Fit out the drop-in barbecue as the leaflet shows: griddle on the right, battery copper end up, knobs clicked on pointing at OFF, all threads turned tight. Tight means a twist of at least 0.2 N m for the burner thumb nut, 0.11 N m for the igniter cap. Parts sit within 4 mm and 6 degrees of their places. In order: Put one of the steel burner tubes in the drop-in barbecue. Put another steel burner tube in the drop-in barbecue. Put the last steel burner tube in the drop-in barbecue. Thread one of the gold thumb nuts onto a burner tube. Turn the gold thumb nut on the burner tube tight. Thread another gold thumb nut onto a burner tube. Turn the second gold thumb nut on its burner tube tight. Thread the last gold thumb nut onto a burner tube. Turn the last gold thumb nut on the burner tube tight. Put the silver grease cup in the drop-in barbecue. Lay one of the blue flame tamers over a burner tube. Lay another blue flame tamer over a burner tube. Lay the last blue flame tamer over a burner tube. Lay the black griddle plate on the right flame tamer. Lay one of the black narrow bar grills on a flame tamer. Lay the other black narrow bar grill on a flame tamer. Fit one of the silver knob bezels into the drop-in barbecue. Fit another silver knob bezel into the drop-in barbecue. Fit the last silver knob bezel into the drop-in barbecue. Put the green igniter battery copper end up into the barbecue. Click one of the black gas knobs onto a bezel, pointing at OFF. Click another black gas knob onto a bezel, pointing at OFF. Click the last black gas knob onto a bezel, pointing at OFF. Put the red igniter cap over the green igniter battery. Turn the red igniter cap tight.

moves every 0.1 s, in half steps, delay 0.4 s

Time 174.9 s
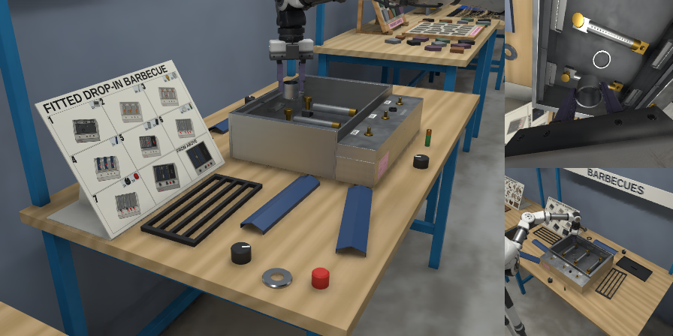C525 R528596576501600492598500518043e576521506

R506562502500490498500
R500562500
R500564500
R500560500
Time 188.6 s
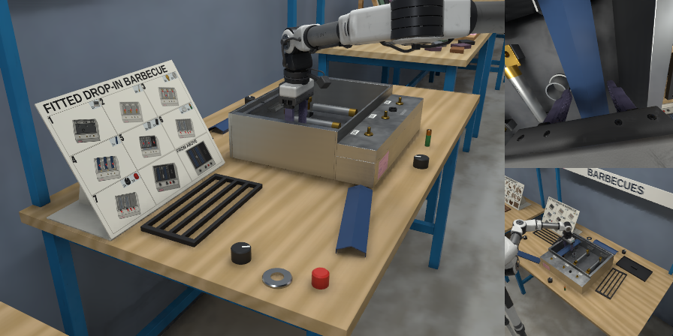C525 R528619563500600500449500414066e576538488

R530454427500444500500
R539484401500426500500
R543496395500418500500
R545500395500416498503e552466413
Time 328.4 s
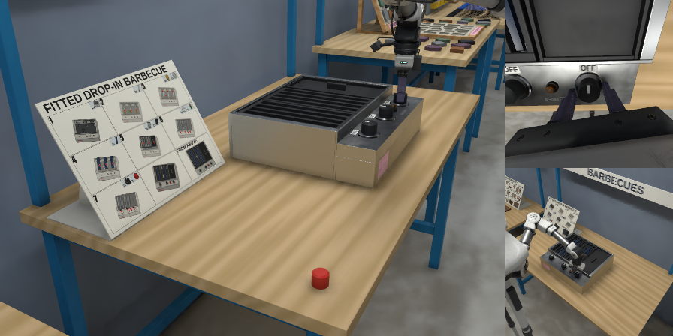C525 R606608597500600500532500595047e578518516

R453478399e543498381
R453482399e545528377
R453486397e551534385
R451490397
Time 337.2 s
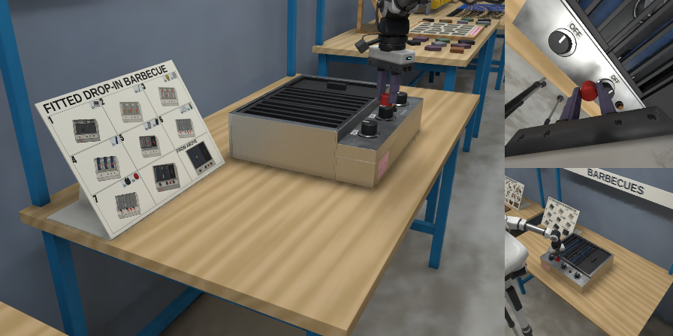C525 R587599561500600499445500584029e591515478

R511516526
hold
hold
hold
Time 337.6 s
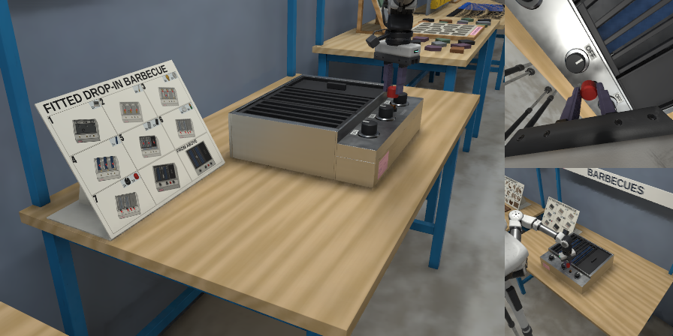C525 R596601581499600499435500576029e582517496

hold
hold
hold
R502514498498500498500
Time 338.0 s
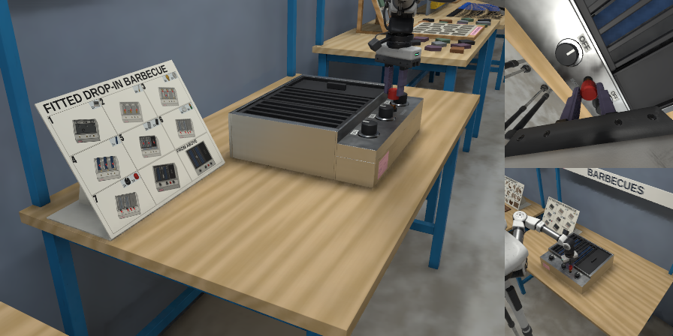C525 R597602583499600500434500575029e581518497

R502528498
R502532500
R500524500
R500522500
R500520500
R500514500
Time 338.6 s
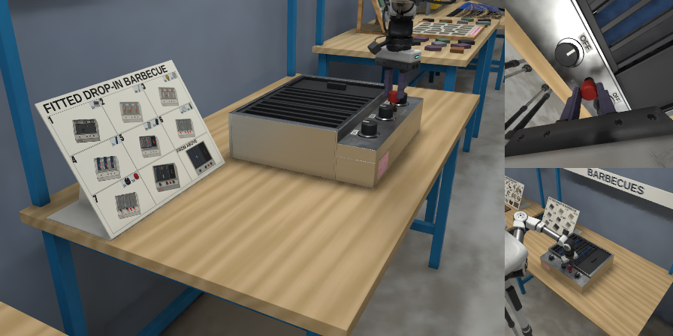C525 R597606582501600499434501575029e580520498

hold
hold
R500506500498542500500
R500506500498586500500
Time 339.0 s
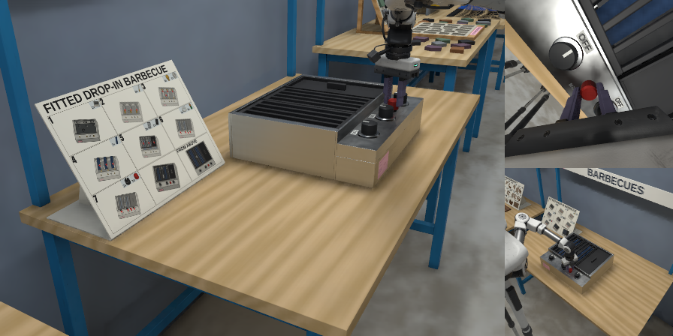C525 R597610582500600499434501575029e580522499

R500506500500606498500
R500506500500608498500
R500506500500610498500
R500506500500610498500
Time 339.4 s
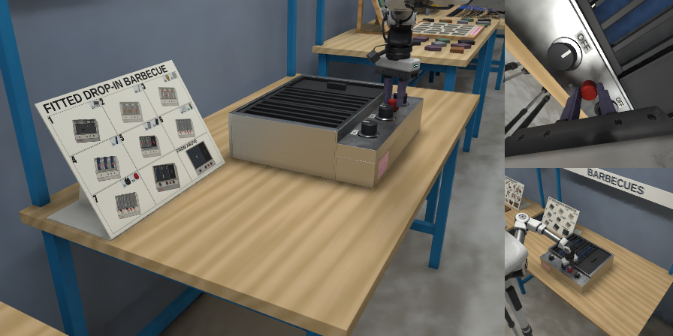C525 R597610582500600499450501587029e580522499

R500506500500610498500
R500506500500610500500
R500506500500608500500e498514498
R500506498500608498500
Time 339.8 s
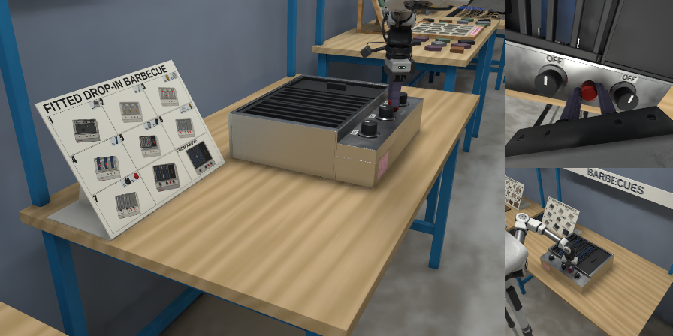C525 R597610583500600499516501599029e580522499

R500506498500610498500
R500506498500610498500
R500506498500610498500
R500506498498608498500
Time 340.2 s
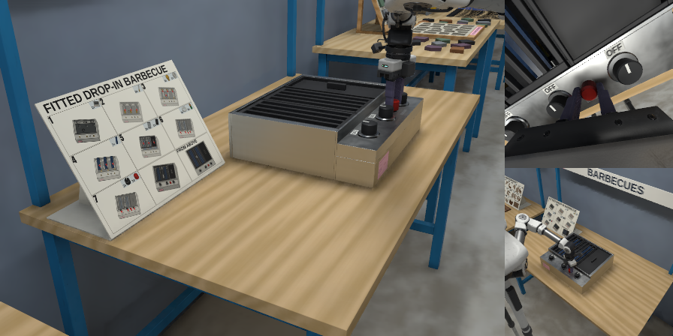C525 R597610583500600499586500551029e579524499

R500506498498608498500
R500506498500610498500
R500506498500610498500
R500506498498608498500
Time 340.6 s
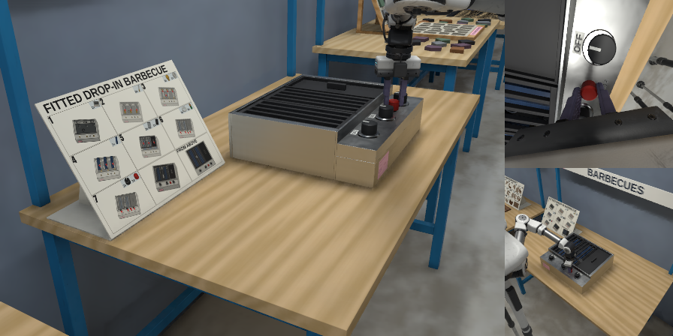C525 R597610583500600499597500475029e579524499

R500506498498608498500
R500506498498610498500e498512498
R500506498498610498500
R498506498498610498500
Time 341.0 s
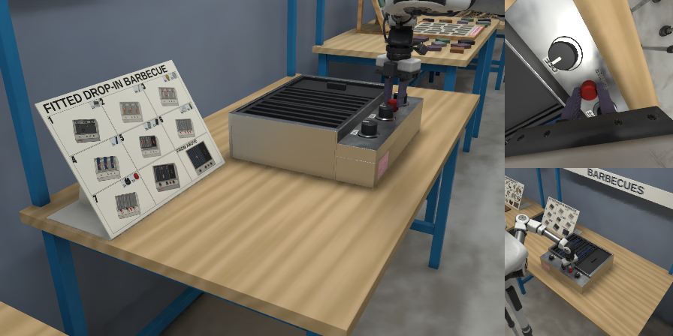C525 R597610583500600500551500414029e579525498

R498506498498608498500
R498506498498608500500
R498506498500610500500
R498506498500610500500
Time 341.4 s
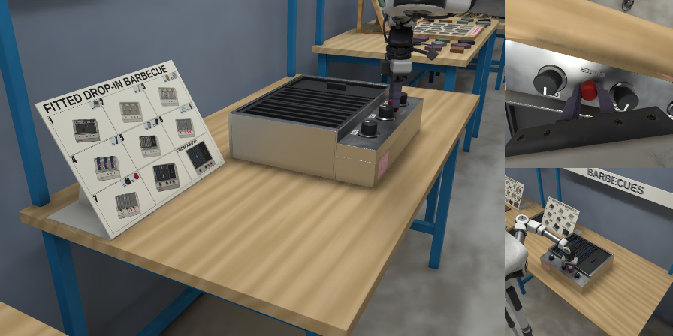C525 R597610582500600500475500403029e579526498

R498506498498608500500
R498506498498602500510
R500506500500566500508
R500506500500526500500
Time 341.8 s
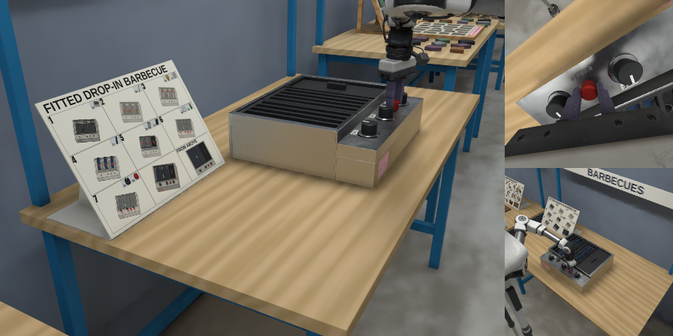C525 R597610582500600500419500441029e579526497

hold
R500500500498494500500
R500498500500456500500
R500500500500414500500e500504500
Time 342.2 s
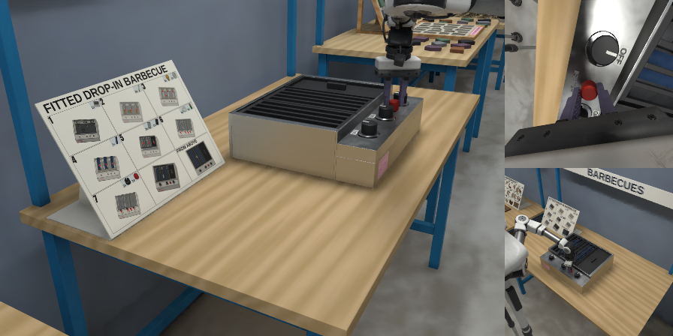C525 R597611582500600499400500504038e579527498

R500500500500392500500
R500500500500388500500
R500500500500388502500
R500500500498390502500
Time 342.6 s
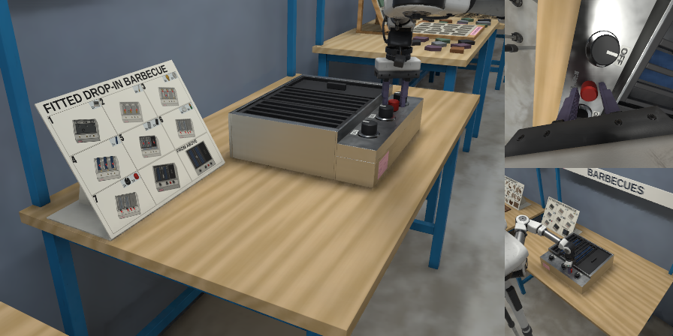C525 R597611582500600499401500484037e579527498

R500500500500390500500
R500500500500388500500
R500500500500388500500
R500500500500388502500
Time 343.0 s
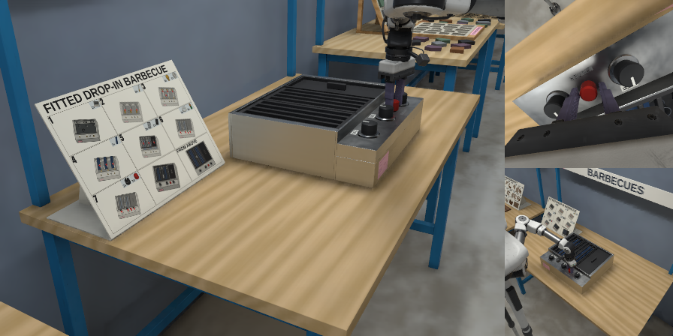C525 R597611582500600499443499418037e579526498

R500500500500388502500
R500500500500390500500e500504500
R500500500500390500500
R500500500500388500500
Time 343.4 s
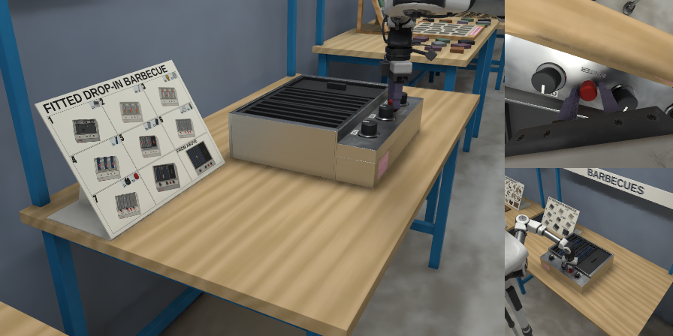C525 R597611582500600499520499402037e579525498

R500500500500388502500
R500500500500388502500
R500500500500388500500
R500500500500388500500
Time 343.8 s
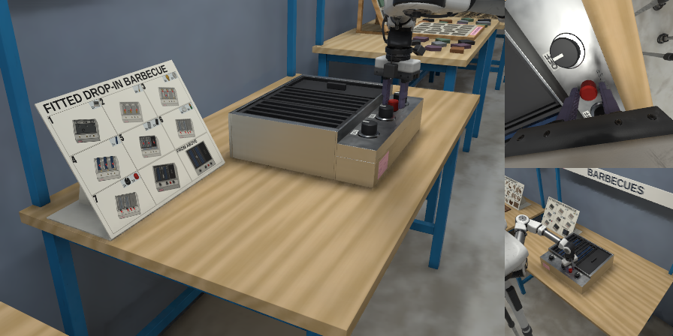C525 R597611582500600499585499447037e579525498

R500500500500390500500
R500500500500390502500
R500500500498388502500
R500500500498388500500
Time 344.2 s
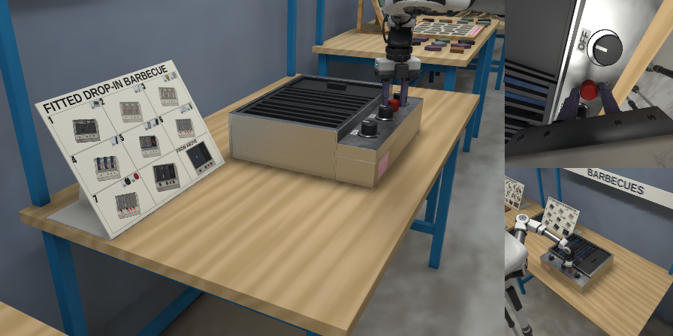C525 R597611582501600499597500526037e579524498

R500500500500388500500
R500500500500396502500e500502498
R500500500500434502500
hold
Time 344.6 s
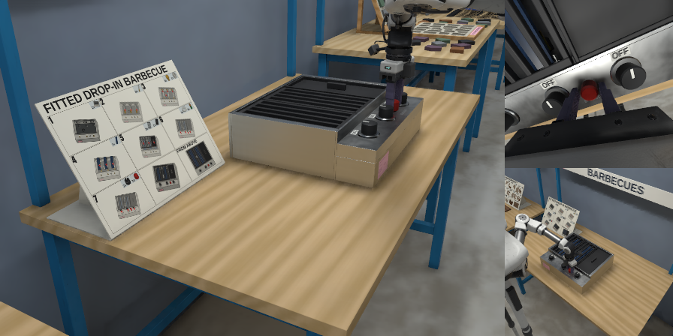C525 R597611582500600498548501588037e579523499

R500500500500496500500
R500500500
hold
R500500500500500500463
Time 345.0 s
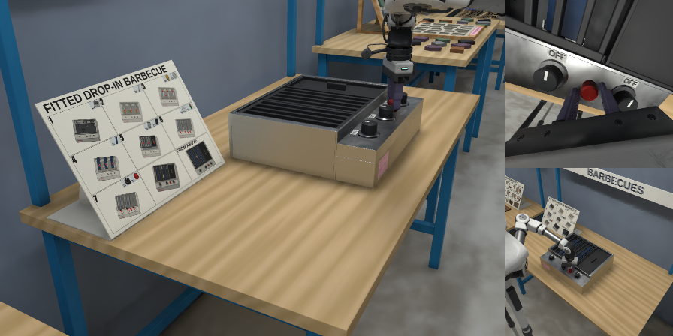C525 R597611582500600499491501600037e579523499

hold
hold
hold
R500500498500508500500
R500500498500546500500
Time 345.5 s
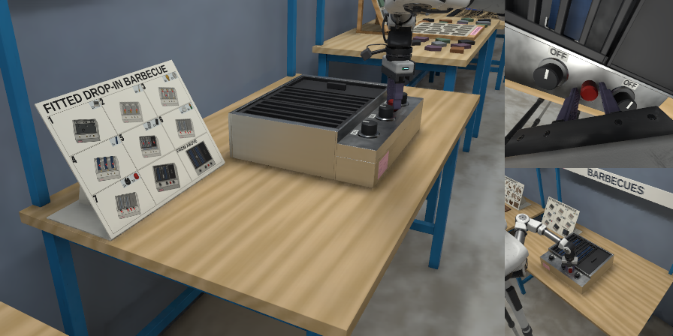C525 R597611582500600499490501599036e579523499

R500500498500586500500
R500500500500608498500
R500500498500612498500
R500500498500612498500
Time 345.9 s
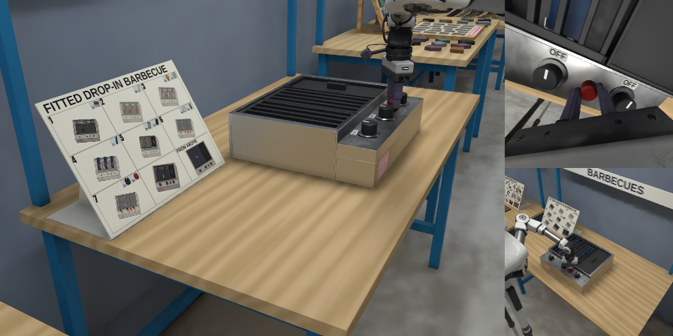C525 R597611582500600499492501600029e579523499

R500500498500612498500
R500500498500612498500
R500500498500612498500
R500500498500612498500
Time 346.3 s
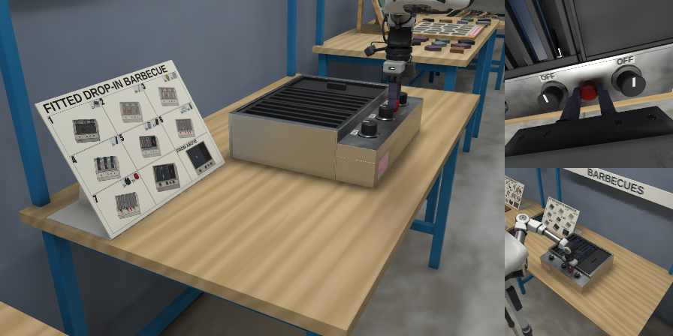C525 R597611582500600499566501575029e579524499

R500500498500612498500
R500500498500610498500
R500500498498610496500e498510498
R500500498498612496500
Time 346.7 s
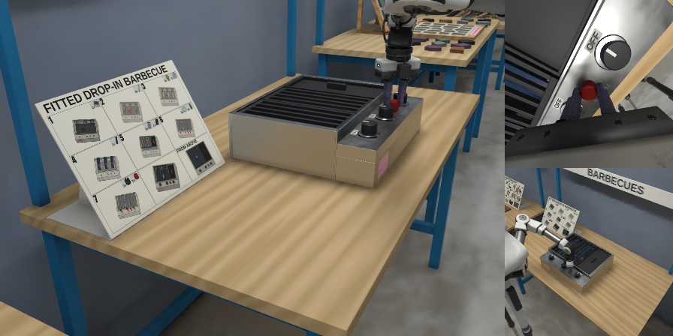C525 R597611582499600499600501504029e579524499

R500500498498612498500
R500500498498612498500
R500500498498612498500
R500500498498610498500
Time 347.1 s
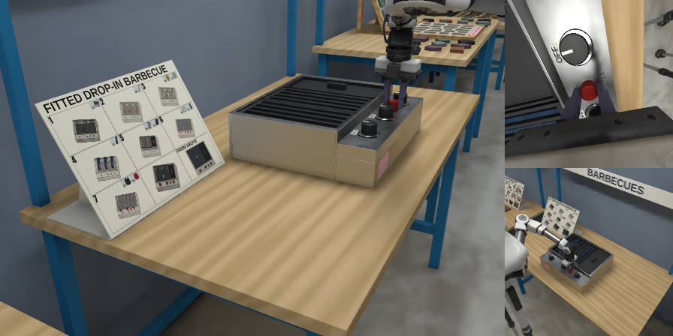C525 R597611582500600499572500430029e579526498

R500500498498610498500
R500500498498612498500
R500500498498612500500
R500498498498612500500e498508498
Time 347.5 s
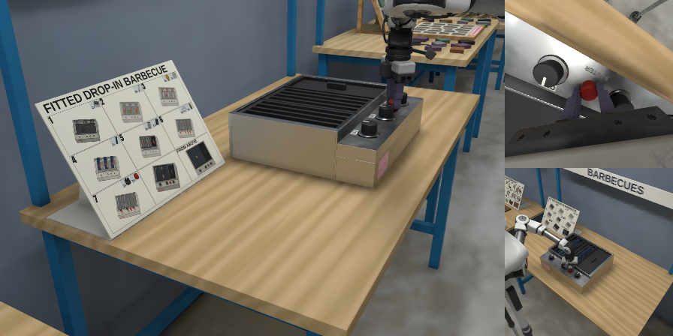C525 R597611582500600500499500400029e579526498

R500498498498612498500
R500498498500612500500
R500498498500604500500
R500498498500566500500
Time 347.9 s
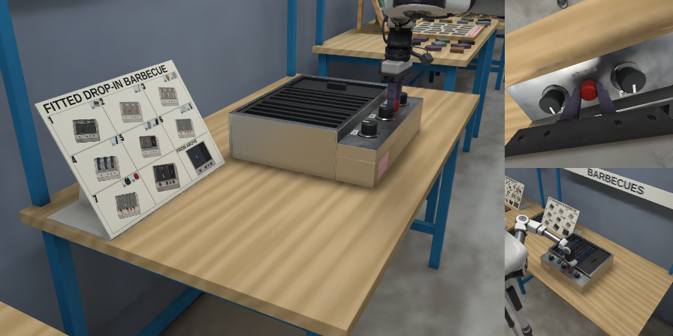C525 R597611582500600499434500425029e579526498

R500498498498526500500
hold
hold
R500498498500498500510
